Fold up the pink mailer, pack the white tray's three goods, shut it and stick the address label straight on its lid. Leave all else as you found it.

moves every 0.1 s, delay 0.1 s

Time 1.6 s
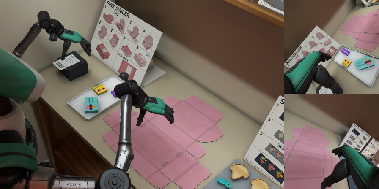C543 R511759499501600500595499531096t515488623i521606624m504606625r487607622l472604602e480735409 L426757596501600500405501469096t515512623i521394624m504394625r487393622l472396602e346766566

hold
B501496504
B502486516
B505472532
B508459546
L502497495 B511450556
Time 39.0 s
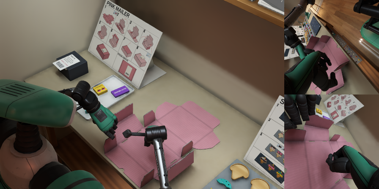C543 R510797495500600500504500600000t535565602i521542564m505540564r490537560l478537556e517767389 L465784508511592538432479570012t517472606i518434608m507457574r490460566l478461559e370765524

R499533500l500501499 L500506500
R500525500 L500507500
R500518500 L500507500
R500515500 L500507500
R500514500 L500506500
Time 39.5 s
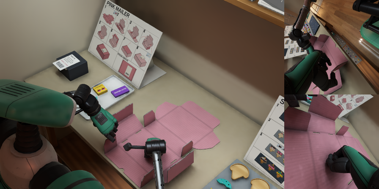C543 R509813495500600500504500600000t535566600i521542564m505540564r490538559l478537555e513772387 L465789508511592538432479570012t517472606i518434608m507457574r490460566l478461559e369766523

R500513499
R500512499t499499503
hold
Rt499498504
R500512499498501499500
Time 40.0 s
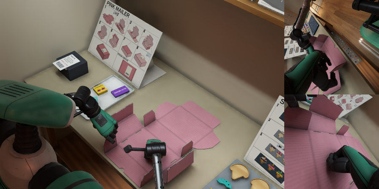C543 R509814495499600502504498600000t535567598i521542563m505540564r490538559l478537555e513772387 L465790507511592538432479570012t517472606i518434608m507457574r490460566l478461559e368766522

Rt499498505
L502500502
Rt499497506 L502501503
R500512500t499496507
hold
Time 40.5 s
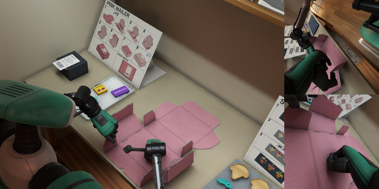C543 R509814495499600502505498600000t535568598i521542563m505540564r490538559l478537555e513772387 L465790508511592538432479570012t517472606i518434608m507457574r490460566l478461559e369766522

Rt499495508
Rt499495508
Rt499494509 L501505502t500498499i500502499
L500514503t500496498i500504498m500500498r500500498l501500498
Rt499493510 L500521503t500499500i500501500m500500501r500500501l501500500
L500522503t500497499i500503499m500500499r500500499l500500499
Rt498492510 L501517502t500500501i500500501m500500501r500500501l500500501
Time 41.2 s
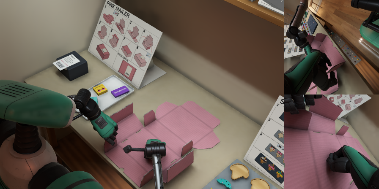C543 R509814496499600503505497600000t534567599i521542564m505540564r490538559l478537555e512772386 L465795508511592538432479570008t517470605i518436607m507457573r490460565l479461558e367767521

Rt498491511 L501508502t500499500i500502500
L501503502t500501501i500500501
hold
Rt499490512 Lt500496500i500505500
hold
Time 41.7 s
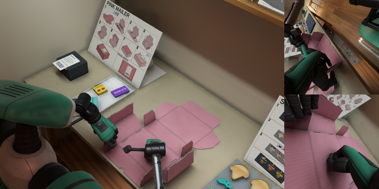C543 R509814496499600503505497600000t534567600i521542564m505540564r490538559l478537555e512772386 L465799508511592538432479570008t517469606i518437608m507457574r490460566l479461559e365768520

Rt499489512 Lt500496500i501505500
Lt500498500i500505500
Lt500498500i500505500
Rt499488512 Lt500498500i501505500
Lt500502500i500501500
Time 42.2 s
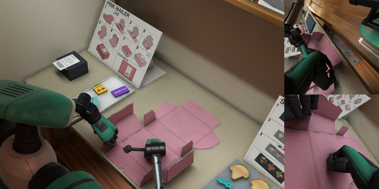C543 R509813496499600503505497600000t534567600i521542564m505540564r490538559l478537555e512772386 L465799509511592538432479570000t517464606i519444608m507457574r490460566l479461559e365768520

Lt501496497i501505496m500499499r500500499l500500499
Rt499487513 Lt501490494i502510493m500500497r500500497l500500497
Lt502486492i503513491m500500497
L506498502497499503500i503512492m500500497r500500497l501499497
L516495504493498508500t502487493i503514492m500500497r500500497
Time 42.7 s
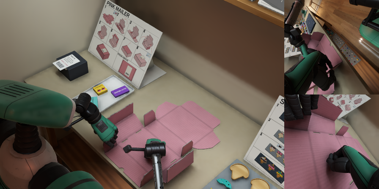C543 R509813496499600503505497600000t534567601i521542564m505540564r490538559l478537555e512772386 L465799508511592538432479570000t518464606i519446607m507457571r490460563l479461557e365768520

Rt499486513 L523494507490497512500t501487493m500500497r500500497l501499498
L526497512488496514500m500500497r500500497l500500498
Rt500486512 L525501517489496513500m500500497r500500497l500500498
L523506520492497510500
Rt501485513 L521511521495498507500i502511493m500500497r500499498l500499498
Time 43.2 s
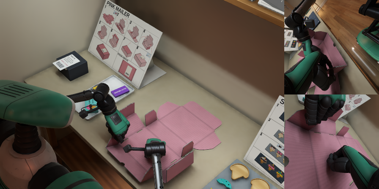C543 R509813496500600503505497600000t533567601i521542564m505540564r490538559l478537555e512772387 L474796511492598520432480570000t517462604i519448607m507456567r490460559l479460553e386770522

L519515520
Rt501484513 L517519518
Rt501484513 L515523516m500499499r499499499l500499499
L507516511
Rt501483513 L494501501
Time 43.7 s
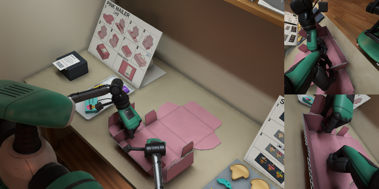C543 R509813496500600503505497600000t534567601i521542564m505540564r490538559l478537555e512772387 L484801519486598515432480571000t518463604i520448605m506456562r490459557l478458551e397768521

L484491492m500500501r500498499
Rt501483513 L478489488
L481491491
L491493496i502512492
Rt502483513 L499495500t500493496i500507496
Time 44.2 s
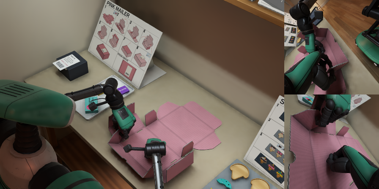C543 R510813496499600503505497600000t534566600i521542563m505540564r490538559l478537555e512772387 L477797516486598515432479570000t518463606i520447607m506455563r490457556l478458551e390769522

L501496500t500500499i501501499
L502496500i501501499
Lt500501499i501500499
Rt501483514 L502500499t500499499i500501499
Lt500500499i500500499
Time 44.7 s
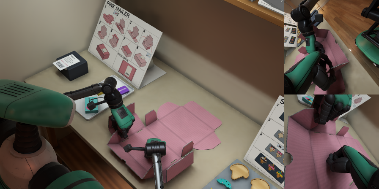C543 R510813496499600503505497600000t534566600i521542563m505540564r490538559l478537555e512772387 L477795515486598515432479570000t518464606i520447607m506455563r490457556l478458551e391768523

L502492500t500504499i500495499
L502476501t500510500i499487500m500501505r500502504l500502503
L505470505t500505500i499493500
Rt502483514 L512478512500500500500t499505501i498494501m500500506l501503504
L517489517501500499500t500501501i499497501m500500506r500502503l501502503
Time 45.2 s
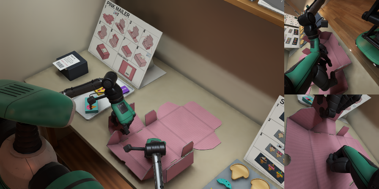C543 R510813496499600503505497600000t534566600i521542563m505540564r490538559l478537555e512772387 L478787515486598516432479570010t518471606i519437607m506456566r490459559l478459553e394766524

L519497520m500500505r500502504l501502503
L520501521501500499500m500500504l500500502
L520502521501501499500t499500500m500500502r500500502l500500502
Rt502483515 L520501520502501498500r500500502
L520500520i499500500l501500502
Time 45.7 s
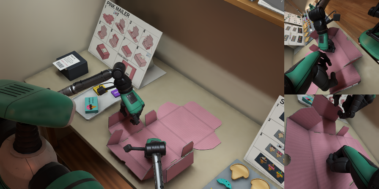C543 R510813496499600503505497600000t534566600i521542563m505540564r490538559l478537555e512772387 L487784526487598517432479570012t518472607i518434608m506456574r490461563l479462557e403761525

L520501520501500499500r500499502
Rt502482515 L520501520501500499500l500499501
L519501521502500498500
L519501521
L520502520501501498500i500499500
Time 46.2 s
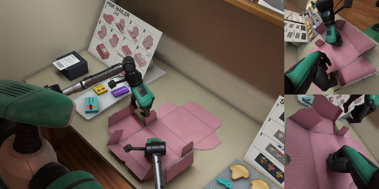C543 R510813496499600503505497600000t534566601i521542564m505540564r490538559l478537555e512772387 L498784536490598519432479570012t517472607i517434608m506456574r490460566l479461559e413755524

L521503520502501498500
L517508518
L512515513
Rt501482514 L506516507
L503509503
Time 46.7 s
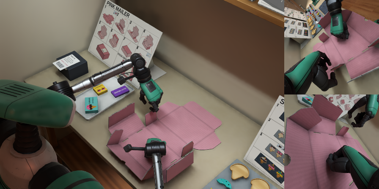C543 R510813496499600503505497600000t534566601i521542564m505540564r490538559l478537555e512772387 L507788546492597521432479570013t517472607i517433608m506456574r490460566l479461559e423749521

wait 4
Rt502482513
hold
L501501500
hold
hold
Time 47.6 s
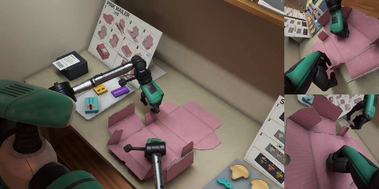C543 R510813496499600503505497600000t534565600i521542563m505540564r490538559l478537555e512772387 L507790546492597521432479570013t517472607i517433608m506456574r490460566l479461559e423750521

L501501501
L502506501t500499500i500502500
L504514501500501500500
L505521501500502500500t500499499
L505523501500502500500t501495498i501504498m500500499r500500499l500500499
L504518501t500499499i500502499m500500501r499500500l501500500
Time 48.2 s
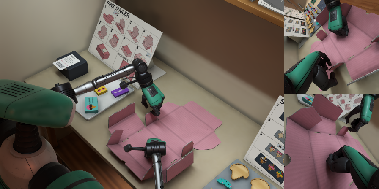C543 R510813496499600503505497600000t534565600i521542563m505540564r490538559l478537555e512772387 L508795546492597521433479571011t517471607i517435608m506456574r490460566l479461559e424750519

Lt501497499i501504498m500500499r500500499l500500499
Rt501482514 L501502501t501494498i501506498m500500497r500500497l501500497
Lt500501501i500499501m500500501r500500501l500500501
Lt500499502i500502502
Lt500499502i500503502r500500502l500500502
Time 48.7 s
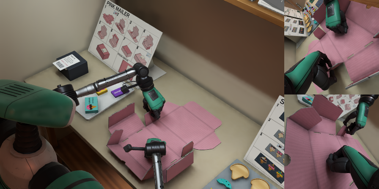C543 R510813497499600503505497600000t534565600i521542563m505540564r490538559l478537555e512772387 L509800546493597522434479572002t518466605i519440606m506456572r490460564l479461558e426751518

Lt500497501
Lt500496500i501505500
Li501505500
Rt502482515 Li500505500
Lt500499498i500502498
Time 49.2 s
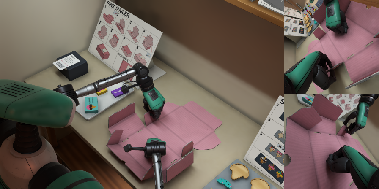C543 R510813497499600503505497600000t534565600i521542563m505540564r490538559l478537555e512772387 L509800546493597522434479572000t518464607i519445608m506456574r490460566l479461560e426751518

Lt501493495i501507495m500500497r500500497l500500498
Lt502487491i503512491l501500497
Lt502487492m500500497r500500497
L499498496503501497500t501486492i503514492m500500497r500500497l501499497
L496495487507502492500m500500497r500500497
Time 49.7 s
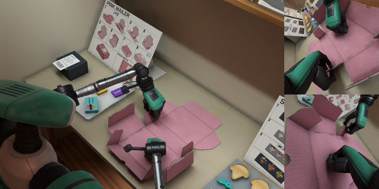C543 R510813497499600503505497600000t534565600i521542563m505540564r490538559l478537555e512772387 L509800546493597521434479572000t518463606i519446607m507456572r490460563l479461557e426751518

L490494480510503489500m500500497r500500497l500500498
L485497478512504487500i503514491m500500497r500500497l500500498
Rt500483514 L482501479511504488500e454522508
L480506480507503492500t502489493m500500497r500499497l500499498
Rt499484514 L480511481504502496500
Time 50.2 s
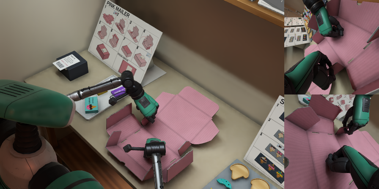C543 R509813496499600503505497600000t536565601i521542564m505540564r490538559l478537555e512772387 L505797538514591539433479572000t517461605i519447608m507456567r490460559l479460553e405764522

L480515482m500500497l500499498
Rt498484514 L482520484500501500500m500499498r500499499
L484524486
R502506497e503497501 L488523490
R502489498t498484513 L494517496t503486492r499498499l500499500
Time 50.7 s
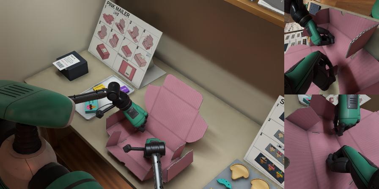C543 R509813496499600503505497600000t535565601i521542564m505540564r490538559l478537555e513772387 L495802529520588544433480572000t516463606i519448608m507455559r490458556l478459551e390770522

R503472499497501499500t498485512 L498512500
R502460501499502499500t499490507
R501457499500499500500t501510492
R500462492501494501500t501515488
R501471486502489501500t501513489
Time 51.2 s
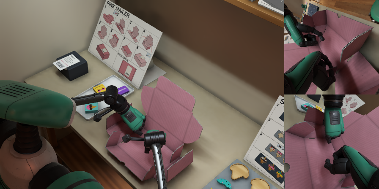C543 R509798495500600501505499600000t533552613i521542563m505540564r490538559l478537555e516768389 L494803528520587544433479572000t516464606i519449608m507455559r490457556l478458551e389770522

R501484481503485502500
R501493478504483502500
R500497477504483502500
R500499477504483502500
R500499477504482502500
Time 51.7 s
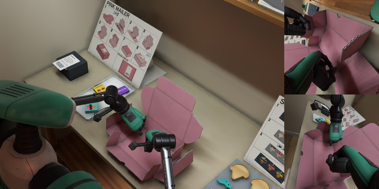C543 R509789484497600507479492597000t534564603i521542563m505540564r490538559l478537555e519763377 L494803528520587544433479572000t516464606i519449608m507455558r490457556l478458551e389770522

R501499477504482502500
R501499478504483503500
R501500478504483503500t500501499
R500501478504482502500
R500506481504485501500
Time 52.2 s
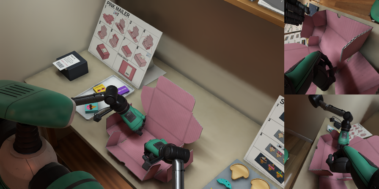C543 R508787470490598514446482582000t534564603i521542563m505540564r490538559l478537555e518761364 L494803528520587544433479572000t516464606i519449608m507455558r490457556l478458551e389770522

R501515489502491501500t500501499
R501518495501495501500e498501496
R501511499
hold
hold
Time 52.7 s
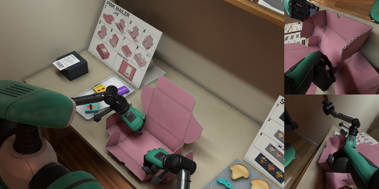C543 R508793466487598516436479574000t534564602i521542563m505540564r490538559l478537555e517761361 L494803528520587544433479572000t516464606i519449608m507455558r490457556l478458551e389770522

hold
hold
R501501502
hold
R501502502
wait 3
R502505500499498500500 L499512501
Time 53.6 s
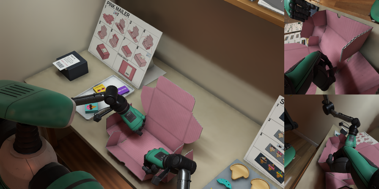C543 R508793466487598516436479574000t534564602i521542563m505540564r490538559l478537555e517761362 L494803528520587544433479572000t516464606i519449608m507455558r490457556l478458551e389770522

R502509499500496500500 L498515500
R506508504500496500500 L498517500
R511505510499498501500 L498517501
R514501515498499502500 L499516503
R517500517497499503500
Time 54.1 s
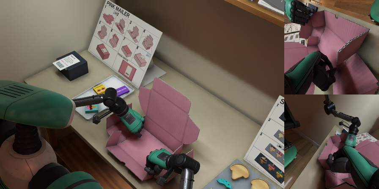C543 R511796468485598515433479571000t535565602i521542563m505540564r490538559l478537555e518763365 L493805527520587544433479572000t516465607i519450607m507455558r490457556l478458551e388771521

R518503518494499506500
R518506517490498510500
R517510517488497512500t499499502
R517514516488496512500
R514517514490497510500t498497505
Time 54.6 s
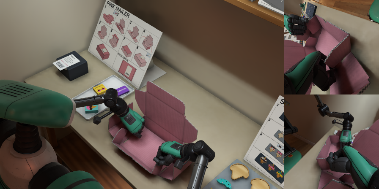C543 R519796477468595499433478571000t536569597i521542563m505540564r490538559l478537555e520763384 L493807528519588544433479572000t516465607i520450607m507454560r490457556l478458551e389771521

R510519511492498507500t497495506 Lt503483490i502509493
R505520506494498503500
R501521501t496494508
R499518498t496493509
R500514496499500499500t496492511
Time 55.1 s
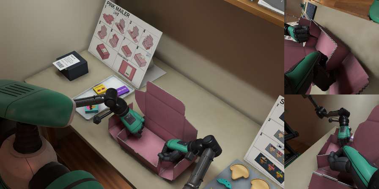C543 R522800482459590489433478571000t535572593i521543563m505540564r490538559l478537555e518761401 L493807528519588543433479572000t516465607i520450607m507454561r490457556l478458551e389771521

R501513496t495489513
Rt495487515
Rt495488515i499500499
R501513495499500498500t495487517
R502511496503501493500t495486518
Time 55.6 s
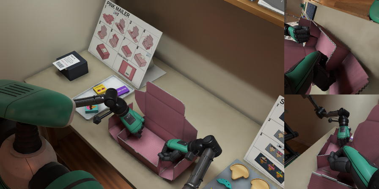C543 R522800482458590490434477571000t535572594i520543563m505540564r490538559l478538555e518761401 L493807528519588543433479572000t516465607i520450606m507454562r490457556l478458551e389771521

R503510497507502489500t494482519i500500499
R505511497508501489500t494479520
R506513497507500491500t494478520
R508506501505500494500t502500499
R509506502503499496500t505508493i500499500
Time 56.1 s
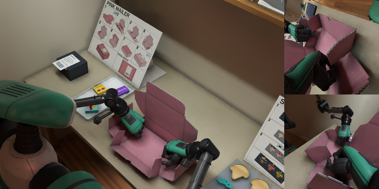C543 R525803482473596502431479569000t530553614i520543562m505540564r490538559l478538555e519763394 L494807528519588543434479572000t517465607i520450606m507454562r490457556l478458551e389771521

R509507502500498499500t504508493i500499501
R507509501498498502500t503507494
R504511499495498505500t501507492
R502514498492499507500t501507492
R502515498492500506500
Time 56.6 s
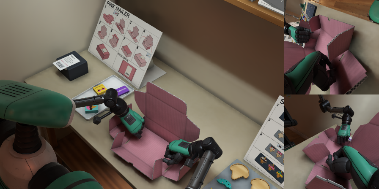C543 R527803483471596500428478566000t535565602i520542563m505540564r490538559l479538553e519761399 L493807528519588543434479572000t516465607i520450607m507454562r490457556l478458551e389771521

Rt500503496
hold
Lt503483489i502509494
Rt499499501l498499503
R502513498t499499502
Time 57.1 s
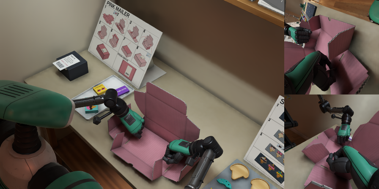C543 R527803483472596500428479566000t535567599i520543563m505540564r490538559l480538553e519761400 L493807528519588543434479572000t516465607i519450607m507454562r490457556l478458551e389771521

R503504499t499499502
R503491500l498500503
R500477498497500499500t500500501e507490494
R494466493501499492500l499500500
R485471481502499487500l500500499 Li501508496
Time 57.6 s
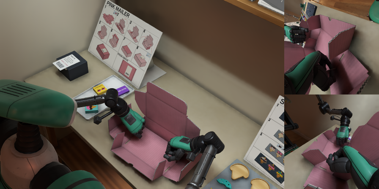C543 R528796482474596497428483567000t534565602i520543563m505540564r490538559l477537556e520759399 L494807528519588543434479572000t517465606i520450606m507454562r490457556l478458551e389771521

R479482473503499485500
R479495472503499487500l501500499
R483503477503500491500
R490504487501500495500
hold
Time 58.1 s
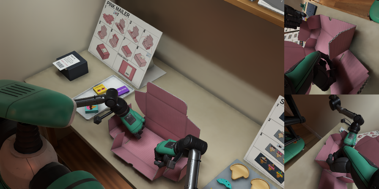C543 R519791470497600503425496566000t534565602i520543563m505540564r490538559l478537555e522758377 L494807528519588543433479572000t517465607i521449607m507454562r490457556l478458551e389771521

hold
hold
hold
R500500500
R500499499
R499499499
